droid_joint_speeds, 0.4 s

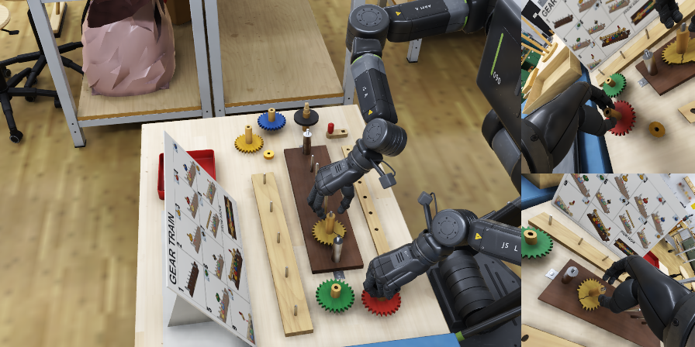R joints 88 -1 -105 86 49 -77 98, 479 112 100, -1 0 -100, 100 0 -1, 29, tips 15 25 124, 23 69 126, 6 68 125, -10 41 66, -21 39 60. L joints 75 77 -98 124 37 -52 67, 411 322 78, 0 0 -100, -100 -1 0, 12, tips 15 -33 124, 24 -61 125, 6 -59 125, -10 -43 56, -22 -42 51. Torso joints 304. Base. Camera 734 971 1084, -8 -71 -70, -99 13 -2

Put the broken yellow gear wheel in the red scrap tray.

[-0.30, 0.02, 0.17, -0.08, -0.29, -0.08, -0.12, 0.71, 0.000, 0.000, 0.000, 0.000, 0.000, 0.000, 0.000, 0.000, 0.000, 0.000, 0.000, 0.000, 0.000, 0.000, 0.000, 0.00, 0.00, 0.00, 0.00, 0.00, 0.00, 0.00, 1.00, 0.000, 0.000, 0.000, 0.000, 0.000, 0.000, 0.000, 0.000, 0.000, 0.000, 0.000, 0.000, 0.000, 0.000, 0.000, 0.000, 0.000, 0.000, 0.000]
